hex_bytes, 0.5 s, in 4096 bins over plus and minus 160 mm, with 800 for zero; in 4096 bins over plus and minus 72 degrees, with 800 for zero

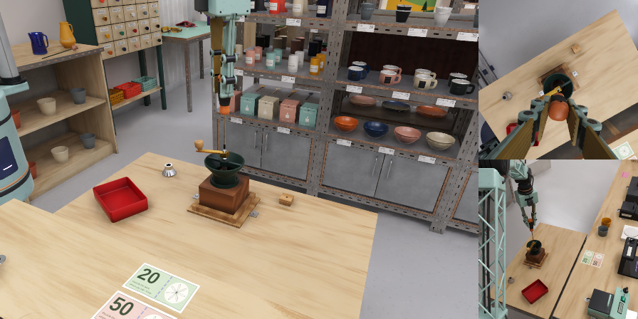R -34 248 817, 0 100 0, 44 0 -90, 31. Base. Camera 1417, 1 49 87, 100 -2 0

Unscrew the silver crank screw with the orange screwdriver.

8047EC80A7FF801CA0E01800800800
